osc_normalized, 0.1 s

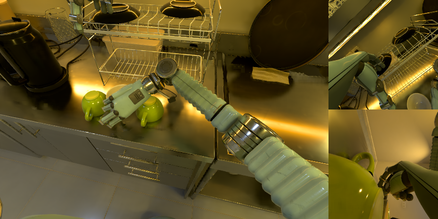R 422 268 43, 29 71 -64, -93 37 0, 12, tips 16 74 127, 26 103 128, 6 103 127, -10 63 72, -21 61 63. L 495 270 328, 0 0 -100, -100 0 0, 108, tips 16 -23 126, 25 -155 127, 6 -155 127, -11 -156 122, -28 -156 103. Camera 133 17 457, 63 14 -76, 22 -98 0

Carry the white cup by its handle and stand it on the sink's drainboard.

[0.006, -0.006, 0.003, 0.000, 0.000, 0.000, 0.99, 0.000, 0.000, 0.000, 0.000, -0.007, 0.000, 0.000, -0.007, 0.000, 0.000, 0.000, 0.000, 0.000, 0.000, 0.000, 0.000, 0.000, 0.000, 0.000, 0.000, 0.000, -1.00, 0.000, 0.000, 0.000, 0.000, 0.000, 0.000, 0.000, 0.000, 0.000, 0.000, 0.000, 0.000, 0.000, 0.000, 0.000]
